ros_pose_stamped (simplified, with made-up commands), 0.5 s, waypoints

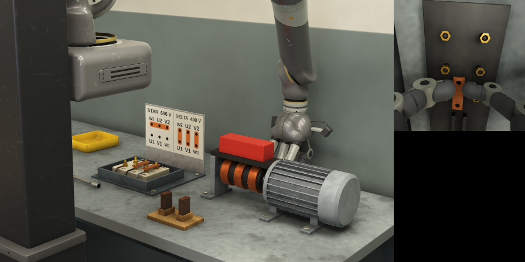R 685 -74 25, 0 0 -100, -100 0 0, 7, tips 0 -17 158, 30 113 166, 0 14 160, -30 112 167. Base. Camera -714 -910 573, 74 62 -26, 64 -77 1
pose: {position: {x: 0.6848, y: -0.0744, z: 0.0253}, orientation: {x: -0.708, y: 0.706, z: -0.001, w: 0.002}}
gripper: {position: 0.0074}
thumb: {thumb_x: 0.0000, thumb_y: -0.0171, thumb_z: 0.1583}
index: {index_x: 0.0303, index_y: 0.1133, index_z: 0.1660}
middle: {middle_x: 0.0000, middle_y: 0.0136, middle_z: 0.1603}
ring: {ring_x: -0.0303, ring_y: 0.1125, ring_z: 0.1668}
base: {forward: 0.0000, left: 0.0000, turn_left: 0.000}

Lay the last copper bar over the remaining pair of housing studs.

pose: {position: {x: 0.6853, y: -0.0747, z: 0.0391}, orientation: {x: -0.708, y: 0.706, z: -0.001, w: 0.002}}
gripper: {position: 0.0000}
thumb: {thumb_x: 0.0000, thumb_y: -0.0139, thumb_z: 0.1561}
index: {index_x: 0.0303, index_y: 0.1008, index_z: 0.1732}
middle: {middle_x: 0.0000, middle_y: 0.0085, middle_z: 0.1576}
ring: {ring_x: -0.0303, ring_y: 0.1068, ring_z: 0.1702}
